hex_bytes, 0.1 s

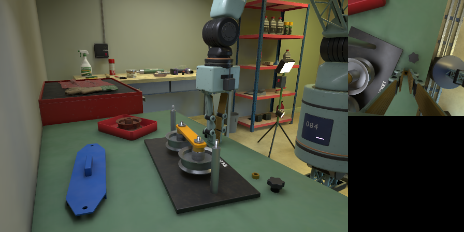R 141 289 750, 0 100 0, 84 0 55, 15. Camera 314, 0 28 96, 100 0 0

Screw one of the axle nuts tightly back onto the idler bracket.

8008017E7800800800FFF
